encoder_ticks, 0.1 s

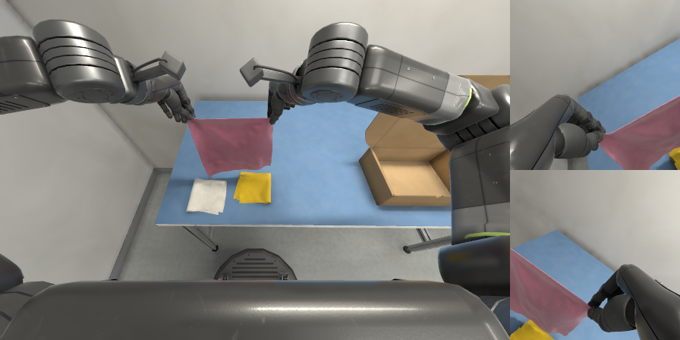R joints 91 34 -70 125 58 -92 80, 431 -41 1086, 8 16 -98, 99 13 10, 0, tips 12 43 124, 17 51 125, 6 45 63, -10 43 56, -22 42 51. L joints 121 59 -103 130 70 -70 81, 433 172 1089, 10 -16 -98, -100 -1 -10, 0, tips 17 -51 122, 23 -56 127, 5 -41 122, -13 -47 122, -28 -49 110. Torso joints 297. Base. Head 0 54. Camera 82 1 1376, 55 0 -83, 0 -100 0
3084,2435,1246,3466,2713,1006,2962,0,12,43,124,17,51,125,6,45,63,-10,43,56,-22,42,51,3430,2715,872,3531,2839,1257,2966,0,17,-51,122,23,-56,127,5,-41,122,-13,-47,122,-28,-49,110,297,0,0,2048,2048,2666

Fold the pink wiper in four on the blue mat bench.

3091,2424,1243,3464,2711,986,2980,0,21,83,99,26,10,98,6,45,63,-10,43,56,-21,41,51,3428,2720,871,3533,2838,1263,2958,0,21,-85,99,18,-26,113,6,-36,118,-13,-47,122,-28,-49,110,297,0,0,2048,2048,2665
